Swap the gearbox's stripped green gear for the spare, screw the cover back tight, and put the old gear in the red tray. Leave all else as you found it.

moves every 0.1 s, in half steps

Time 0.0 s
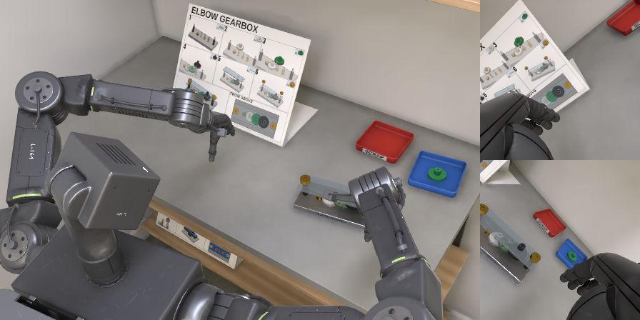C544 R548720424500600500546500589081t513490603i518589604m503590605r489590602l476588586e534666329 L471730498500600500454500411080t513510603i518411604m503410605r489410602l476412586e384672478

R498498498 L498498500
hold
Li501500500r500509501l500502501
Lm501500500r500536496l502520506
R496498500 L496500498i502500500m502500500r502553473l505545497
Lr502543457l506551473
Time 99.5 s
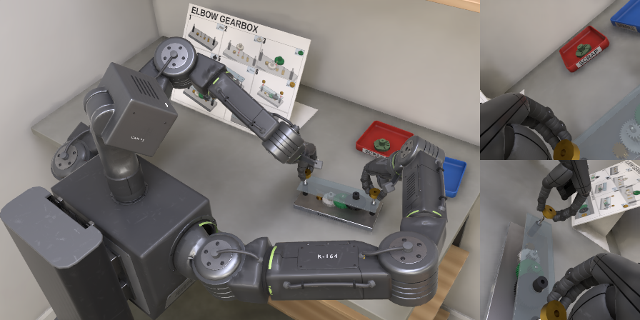C544 R558748467499600500446500584018t513523604i520554605m506555605r492536547l482535543e550698379 L520747487500600500454500411019t512477604i520445605m506445605r492464547l482464543e451676508

R496498500502500500500 L496500500
R496500498 L496502500504500500500
R496504498504500500500 L496504500e506510498
R496508498 L496508498504500500500e506514500
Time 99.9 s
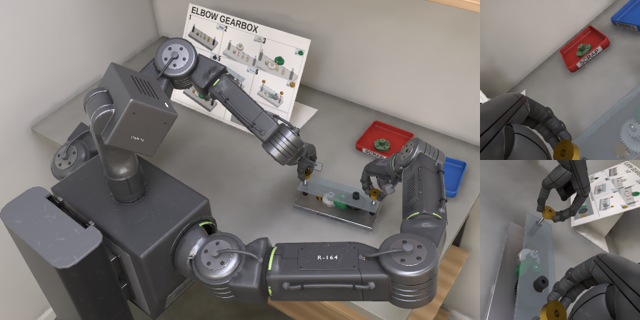C544 R558748467499600501447499585018t513523604i520554605m506555605r492536547l482535543e550698378 L520748487500600502454501411019t512477604i520445605m506445605r492464547l482464543e452676507

R496510500 L496510498
R496510500t504521493 L496512500
R496510500e501496508 L496512500
R496512500 L498512500
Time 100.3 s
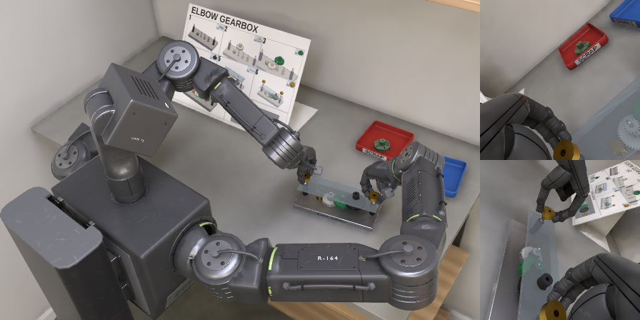C544 R558750467499600502447498584018t514523604i520554605m506554605r492536547l482535543e550699378 L520751487500600502454502411019t512477604i520445605m506445605r492464547l482464543e453678508

L498508500
R496504500 L498504500
hold
Lt502484496m499507498
Lt503482494i499507498m499508497
Lt503480494i499508498m499509497
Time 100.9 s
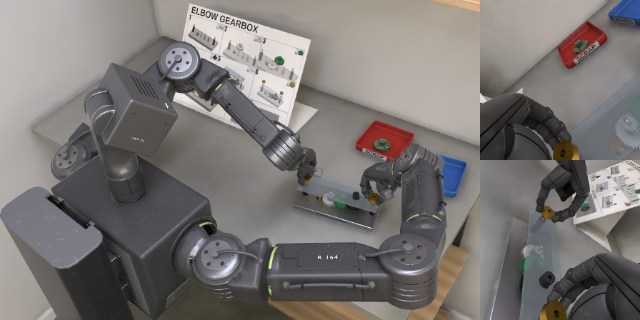C544 R558751467499600502447498585018t514523604i520554605m506554605r492536547l482535543e550699378 L520752487500600502454502411019t512477604i519445605m505446605r492464547l482464543e453679508

R498498500498522498500 L498498500500522500500t503479493i499509498m500510496e488518525
R498498500498560498500 L498498500500560500500
R498498500498592498500 L498500502500594500500
R496498500500610500500 L498500500500610500500
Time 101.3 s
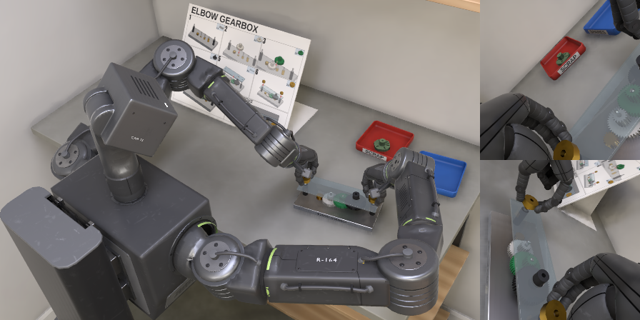C544 R558752467501600500474500597018t514523604i521554605m506554605r492536547l482535543e548697374 L520752487500600502430501429018t513477604i520446605m505446605r492464547l482464543e448681514

R496498500502614500500 L498500500500616500500e432514564
R496500500502614500500 L498498500500618498500
R498498500502614498500 L496498500498616498500
R498498500502614498500e505474542 L496500500498614498500
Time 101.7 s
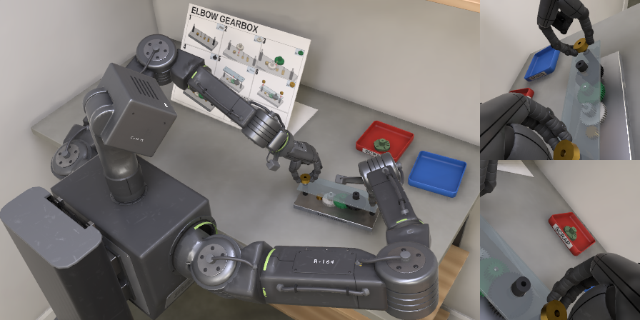C544 R558752467500600499543501590018t513524604i521554605m506555605r492536547l482535543e547694371 L520752487500600502400500492018t513477604i520446605m505446605r492464547l482464543e437684525

R498498500502612498500 L498498500498612498500
R498498500500610498500 L498498500498610498500
R498498502498612498500e505462599 L498498500498612498500
R498498502498614498500e490434620 L498500500498614498500
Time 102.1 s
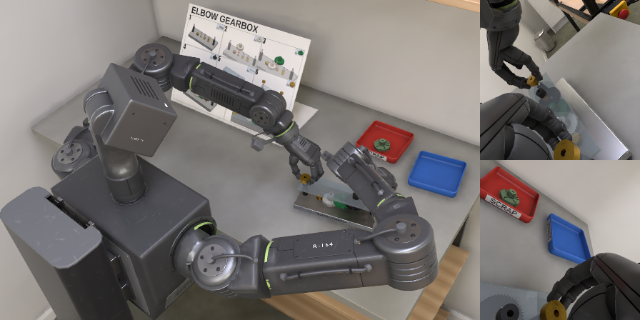C544 R558752467500600500591500542018t513523604i521554605m506555605r492536547l482535543e549689383 L520752487501600502418500558018t514476604i520445605m505446605r492464547l482464543e434695529

R498498500498602498500t501513496i499494498m499493497e476420617 L498500500498602498500t500488496i499506498m500506498
R498498500498568498500t501502500i500499500m500499500e476438585 L498498498498570498500t500498500i500501500m500501500
R498498500498528498500t501499500i500501500m500501500e481458545 L498498498498528498500t499501500i500499500m500499500
R498498498498486498500t501499500i500502500m501501500 L498498498500486500500t499501500i500499500m500498500
